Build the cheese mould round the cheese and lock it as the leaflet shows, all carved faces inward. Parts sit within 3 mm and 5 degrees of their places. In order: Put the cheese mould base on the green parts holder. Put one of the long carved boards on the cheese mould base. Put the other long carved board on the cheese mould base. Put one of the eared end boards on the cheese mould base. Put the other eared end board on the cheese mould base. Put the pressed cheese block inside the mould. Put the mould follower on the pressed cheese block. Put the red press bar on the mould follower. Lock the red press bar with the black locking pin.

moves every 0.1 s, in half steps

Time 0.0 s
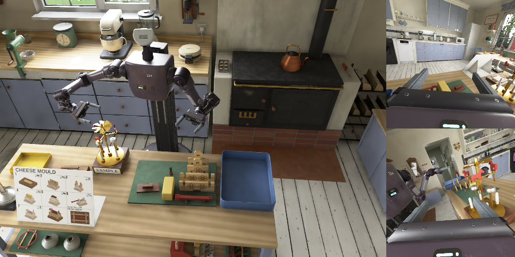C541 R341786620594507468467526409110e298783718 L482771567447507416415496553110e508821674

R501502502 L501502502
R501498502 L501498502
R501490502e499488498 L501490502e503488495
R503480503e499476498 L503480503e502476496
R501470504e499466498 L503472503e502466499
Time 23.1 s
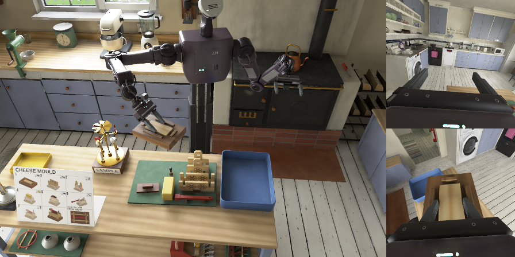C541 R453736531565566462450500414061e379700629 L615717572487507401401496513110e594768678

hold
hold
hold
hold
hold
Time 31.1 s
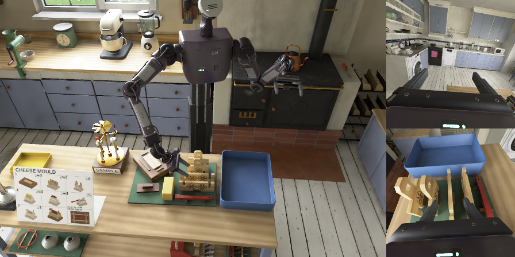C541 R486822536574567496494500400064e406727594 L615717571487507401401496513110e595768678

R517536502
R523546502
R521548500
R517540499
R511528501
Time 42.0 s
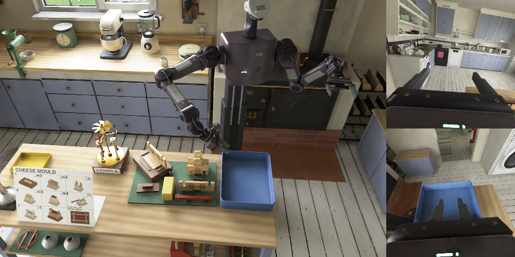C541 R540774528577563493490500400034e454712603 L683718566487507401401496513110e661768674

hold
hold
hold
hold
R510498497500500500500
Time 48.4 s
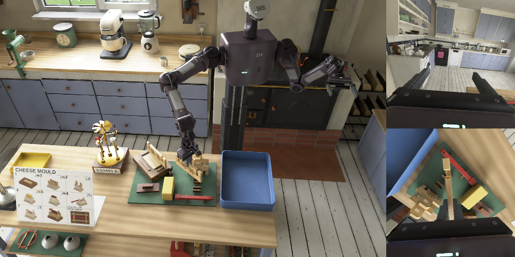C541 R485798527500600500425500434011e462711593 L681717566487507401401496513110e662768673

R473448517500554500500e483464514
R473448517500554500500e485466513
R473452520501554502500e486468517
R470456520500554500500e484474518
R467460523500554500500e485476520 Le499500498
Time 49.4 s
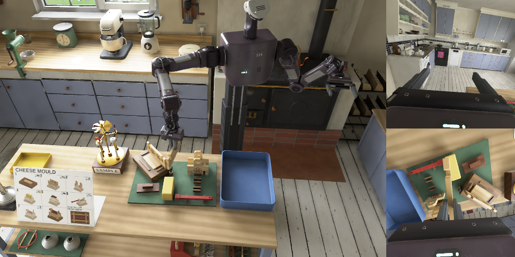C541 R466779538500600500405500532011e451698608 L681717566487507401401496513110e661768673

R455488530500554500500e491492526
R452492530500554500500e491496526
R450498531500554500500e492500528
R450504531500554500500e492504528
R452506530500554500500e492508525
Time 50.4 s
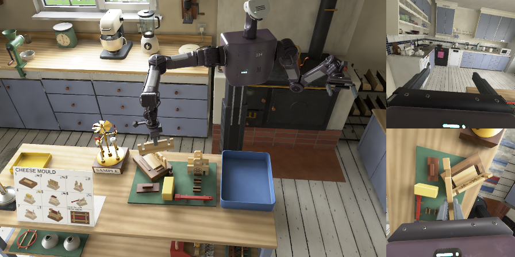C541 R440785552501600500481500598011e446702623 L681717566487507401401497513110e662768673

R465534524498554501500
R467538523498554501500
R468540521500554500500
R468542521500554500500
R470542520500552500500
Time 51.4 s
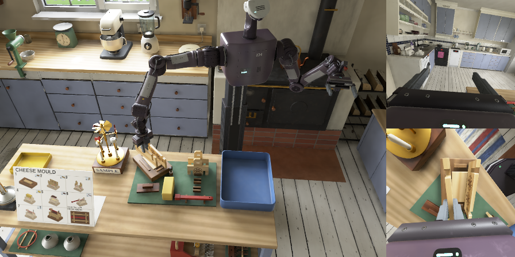C541 R422810563501600499573500568011e445704624 L681717566487507401401497513110e662768673

R486552509500522500500e510502468
R494540505500510500500e506508476 Le506502498
R501522504
hold
R501498502498500501500
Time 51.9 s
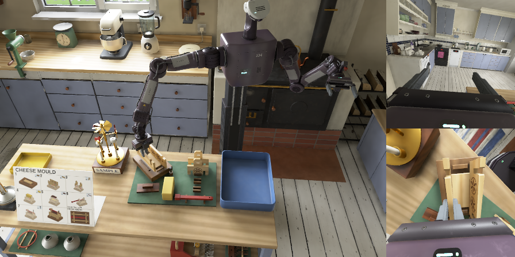C541 R421818563501600499578500563011e447705619 L681717566487507401401497513110e662768673

hold
hold
hold
hold
R504496502
hold
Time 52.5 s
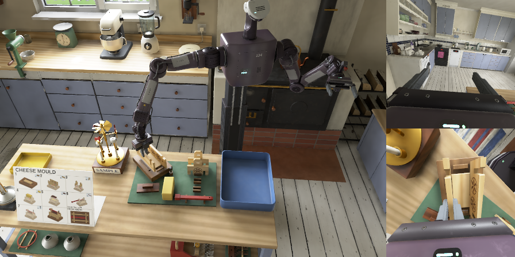C541 R421818563500600499578500563011e447705620 L681717566487507401401497513110e662768673

hold
hold
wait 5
R503502500
R506508501
R504514502
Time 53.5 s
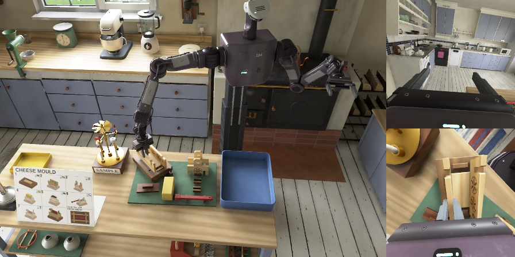C541 R422820563500600499578500563011e447705619 L681717566487507401401497513110e662768673

R503516503
R501514502
R501510502
R501504504
hold
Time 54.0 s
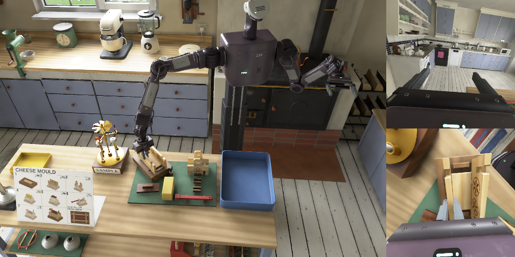C541 R422823563500600499578501563011e448705616 L681717566487507401401497513110e662768673

hold
hold
R501500502500500500515
hold
hold
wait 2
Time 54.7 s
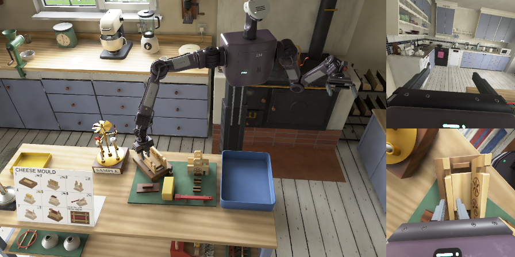C541 R421823563500600499578500563026e448705616 L681717566487507401401497513110e662768673

hold
R503484503
R504462505501498502500
R508450506505486503500
R515452511511470509500
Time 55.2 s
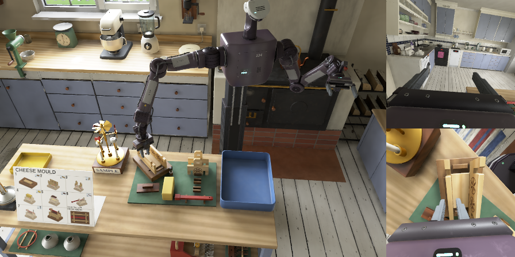C541 R422817563499600501575500566026e447704620 L681717566487507401401497513110e662768673

R518462516513458515500
R521472516514452517500
R522478513513450518500
R520478515511450519500
R520478515509450521500
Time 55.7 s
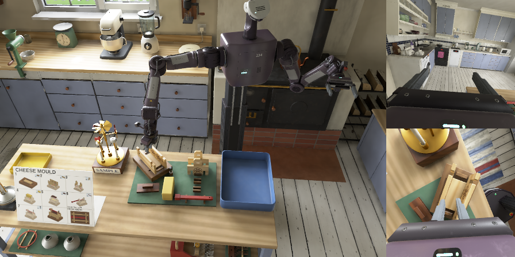C541 R427810566482598508543500590026e445704625 L681717566487507401401497513110e662768673

R519478513507452520500
R520478512504452520500
R520478512502450522500e493498529
R520478509501450523500
R520478509498452523500
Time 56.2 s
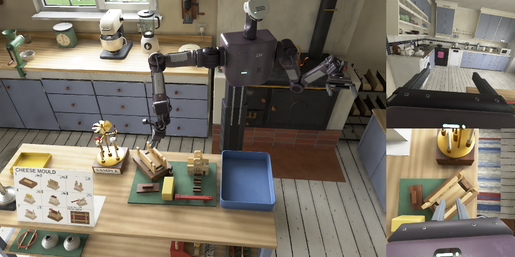C541 R432804569459591497492499600026e444704634 L681717566487507401401497513110e662768673

R522476505494452521500
R524478506494450521500
R524478506491450520500
R526478507488450520500
R528478505487452519500e511474579
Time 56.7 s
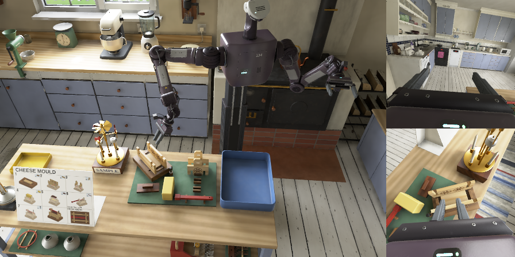C541 R439798570449580469447500585026e444701652 L681717566487507401401497513110e662768673

R527478504487452516500e515462568
R527478504486454514500e515450550
R524478504483456511500e514450533
R520480502485462510500e510462518
R515486503488472507500e505476506
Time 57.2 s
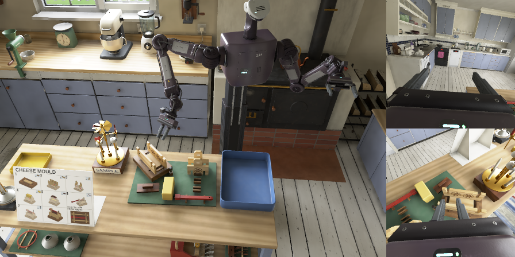C541 R445792571458568440418499557026e448690664 L681717566487507401401496513110e662768673

R510492502491482505500e503490503
Re501498502
hold
R501498502
hold
B500499497
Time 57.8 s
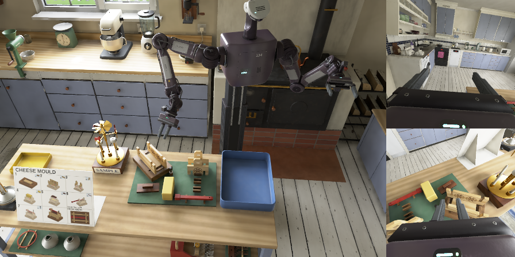C541 R447791571461565435414500550026e448689664 L681717566487507401401497513110e663768673

B500494486
B499486470
B498479455
B498473444
B497470437
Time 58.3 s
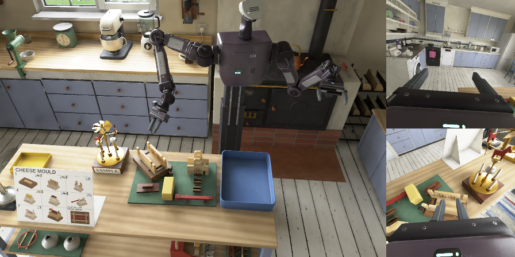C541 R427791587453565440421499561026e440689679 L659717552474507404403496525110e654768660

B497469433
B497470434
B497472440
B497477451
B498484464
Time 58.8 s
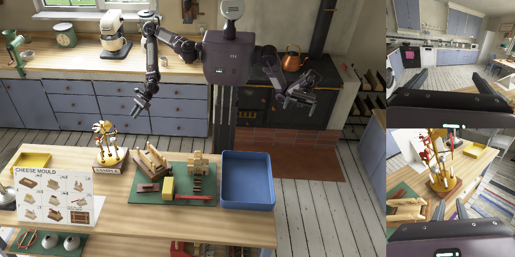C541 R396791623441565453437500578026e431688709 L613717535453507412412497547110e634768641

B499491480
B501494489
B503492484
B505485470
B507477454
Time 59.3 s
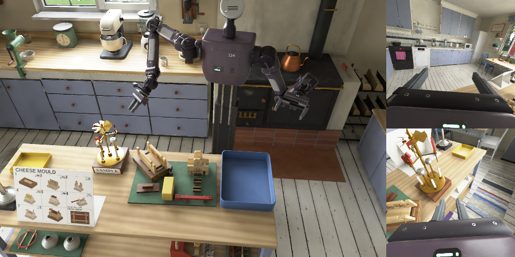C541 R391789636436564458444499583026e429689718 L601718530446507416416496554110e627768634

B508473443
B508471436
B508471434
B508472436
B508475442
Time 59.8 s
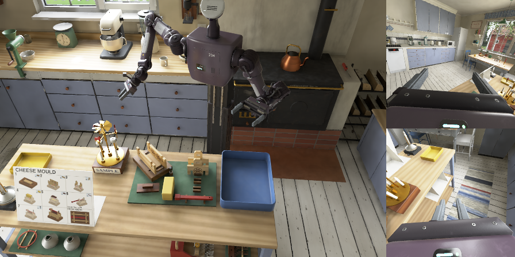C541 R369791670430565472463500593026e427689745 L550717522429507430430497571110e599768615

B506479453
B505485468
B503492484
hold
hold
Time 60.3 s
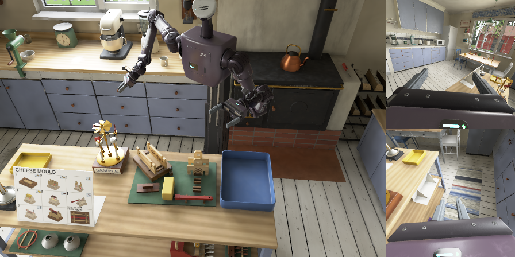C541 R362791693426565482476500597026e429689757 L523717522420507440440497580110e585768610

hold
hold
hold
hold
hold
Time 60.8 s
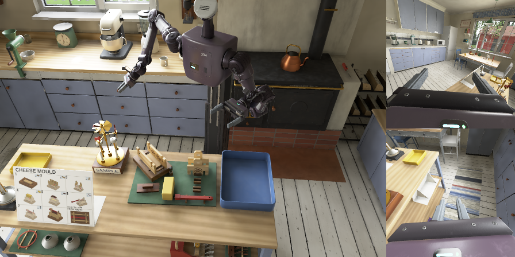C541 R363790693426565482475500597026e428689756 L524717522421507440439496579110e585768610

hold
hold
L496504501500500500460
L490516506502504496460
L482534513504510492460
